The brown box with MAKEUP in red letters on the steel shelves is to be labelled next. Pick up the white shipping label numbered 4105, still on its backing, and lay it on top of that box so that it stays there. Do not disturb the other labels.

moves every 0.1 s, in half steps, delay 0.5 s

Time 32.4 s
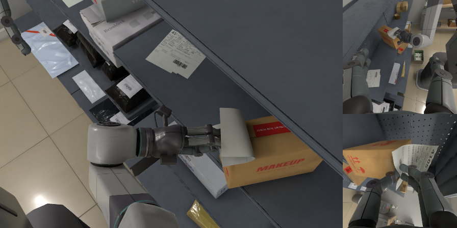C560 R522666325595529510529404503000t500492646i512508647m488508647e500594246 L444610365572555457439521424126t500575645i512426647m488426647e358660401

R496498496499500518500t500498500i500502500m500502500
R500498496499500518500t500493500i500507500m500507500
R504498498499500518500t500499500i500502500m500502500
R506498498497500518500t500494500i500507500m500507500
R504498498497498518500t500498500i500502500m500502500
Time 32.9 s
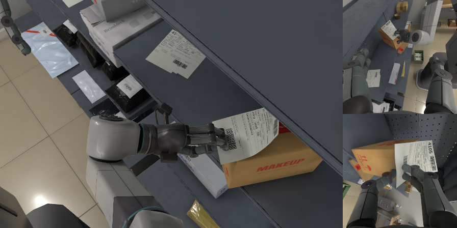C560 R521667325590542509542409504009t500486646i512512647m488512647e503595243 L444610365572555457439521424126t500575645i512426647m488426647e358660401

R506498496499500518500t500493500i500507500m500507500e511504485
R506498498499500518500t500498500i500502500m500502500
R504496498499500518500t500494500i500507500m500507500
R504498498499500518500t500499500i500502500m500502500
R504496498499500518500t500493500i500507500m500507500
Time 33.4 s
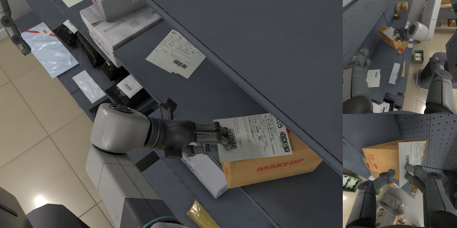C560 R522667325581558508558419507024t500479646i512520647m488520647e508597237 L444610365572555457439521424126t500575645i512426647m488426647e358660401

R504496496499500516500t500498500i500502500m500502500
R502500496499500510500t500493500i500507500m500507500
R498504496t500490500i500510500m500510500
Rt500490500i500510500m500510500
hold
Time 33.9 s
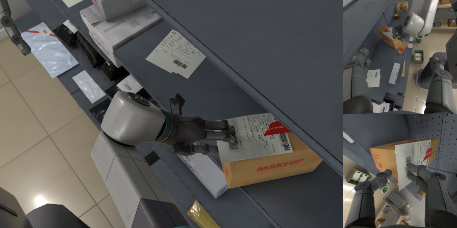C560 R523668325571570508570428507034t500474646i512525647m488525647e511599233 L444610365572555457439521424126t500575645i512426647m488426647e358660401

hold
R500498496
hold
hold
hold
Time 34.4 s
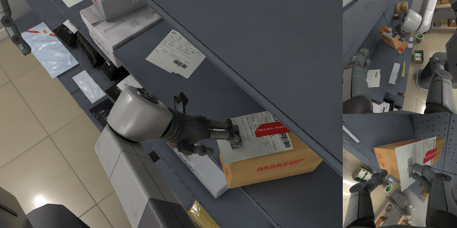C560 R523668326567574507574433508058t500462646i512537647m488536647e512600232 L444610365572555457439521424126t500575645i512426647m488426647e358660401

hold
hold
hold
hold
hold
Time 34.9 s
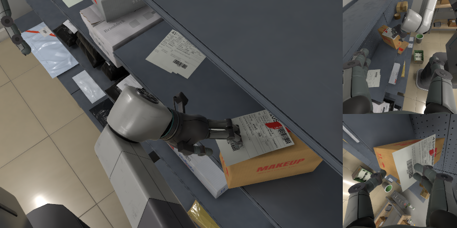C560 R523669326567574507574433508059t500461646i512538647m488538647e513600232 L444610365572555457439521424126t500575645i512426647m488426647e358660401

hold
hold
hold
hold
hold
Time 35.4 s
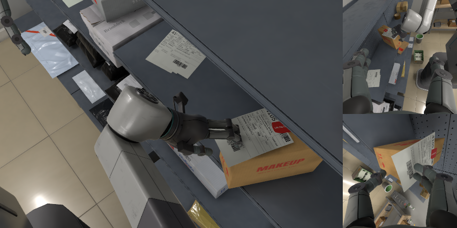C560 R523668326567574507574433508059t500461646i512538647m488538647e512600232 L444610365572555457439521424126t500575645i512426647m488426647e358660401

hold
hold
hold
hold
hold
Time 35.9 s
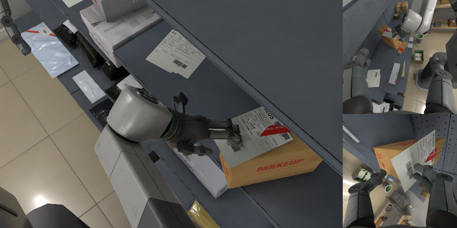C560 R523668326567574507574433508059t500461646i512538647m488538647e512600232 L444610365572555457439521424126t500575645i512426647m488426647e358660401

hold
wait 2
R500498496
R500500496
R500502496
R500502496
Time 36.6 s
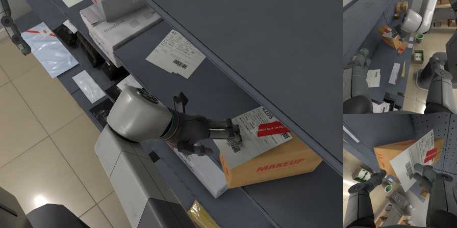C560 R523668326567574507574433508059t500461646i512538647m488538647e512600232 L444610365572555457439521424126t500575645i512426647m488426647e358660401

R500502496
R500502496
R500502496
R500504496
R500498496
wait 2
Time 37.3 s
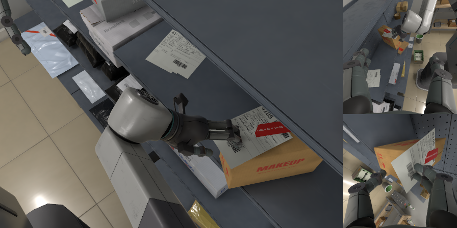C560 R523670326567574507574433508060t500461646i512538647m488538647e513600233 L444610365572555457439521424126t500575645i512426647m488426647e358660401

hold
hold
hold
R512496495
R524496494
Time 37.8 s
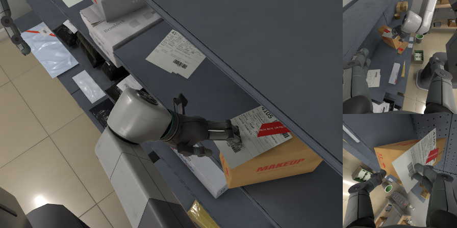C560 R523670326567574507574433508060t500461646i512539647m488538647e513601233 L444610365572555457439521424126t500575645i512426647m488426647e358660401

R532498494
R532498492
R528498492
R524498494
R514500495
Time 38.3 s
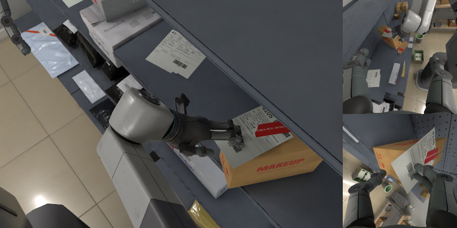C560 R525669325567574507574433508060t500461646i512538647m488538647e514601232 L444610365572555457439521424126t500575645i512426647m488426647e358660401

R504500496
hold
hold
hold
hold
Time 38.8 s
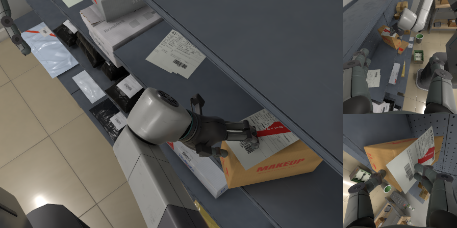C560 R532669325567574507574433508060t500461646i512539647m488538647e516603229 L444610365572555457439521424126t500575645i512426647m488426647e358660401

hold
R500490496i500498500
R496482496t500497500i500501500m500502500
R481480491500500498500
R461486482500500496500i500502500e484482501
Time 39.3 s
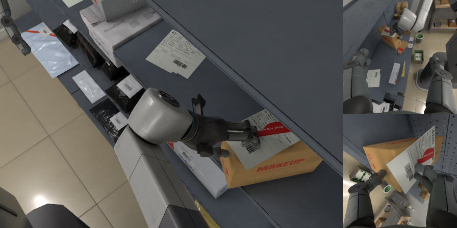C560 R532669325567574507574433508061t500461646i512539647m488539647e516603229 L444610365572555457439521424126t500575645i512426647m488426647e358660401

R438492476501500490500t500496500i500504500m500504500
R424498473503500484500t500498500i500503500m500502500
R420506471503500480500t500495500i500506500m500506500
R418510469503500478500t500498500i500503500m500503500e460472535
R424510471503500480500t500494500i500506500m500506500e454472539
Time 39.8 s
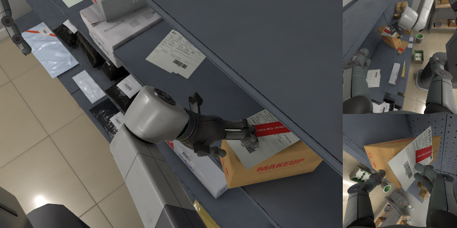C560 R529667324567574507573432508064t500459646i512539647m488540647e515602229 L444610365572555457439521424126t500575645i512426647m488426647e358660401

R430512472501502482500t500497500i500503500m500503500
R449510479501502486500t500493500i500506500m500506500
R465508486501500490500i500505500
R483506491
hold
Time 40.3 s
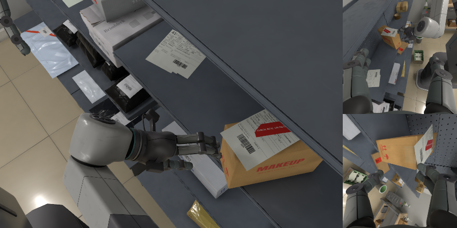C560 R507668317580560509559420506074t500454646i512545647m488545647e505593235 L444610365572555457439521424126t500575645i512426647m488426647e358659401

R500498494
hold
hold
hold
hold
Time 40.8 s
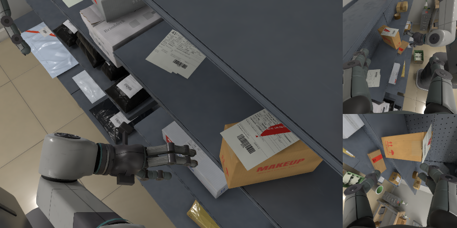C560 R499670314584553509553415505086t500448646i512551647m488551647e500591241 L444610365572555457439521424126t500575645i512426647m488426647e358659401

hold
hold
hold
hold
hold
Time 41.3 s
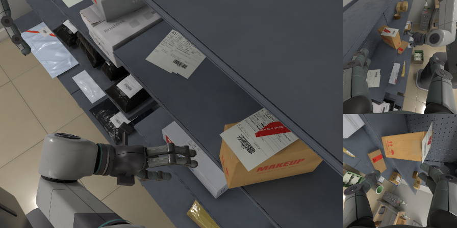C560 R499670314584553509553415506087t500448646i512551647m488551647e500591241 L444610365572555457439521424126t500575645i512426647m488426647e358659401

hold
hold
hold
hold
hold
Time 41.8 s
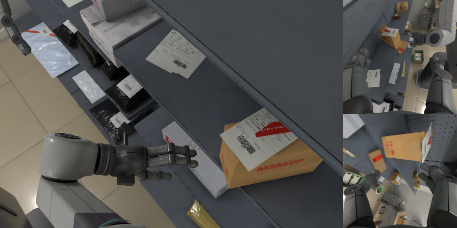C560 R499670314584553509553415506087t500448646i512551647m488551647e500591240 L444610365572555457439521424126t500575645i512426647m488426647e358659401

hold
hold
hold
hold
hold
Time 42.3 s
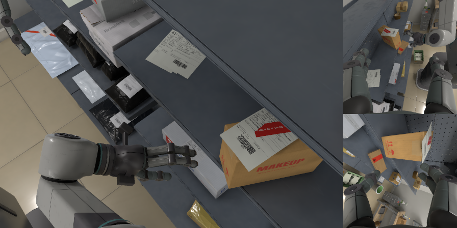C560 R499670314584553509553415506087t500448646i512551647m488551647e500591241 L444610365572555457439521424126t500575645i512426647m488426647e358659401

done
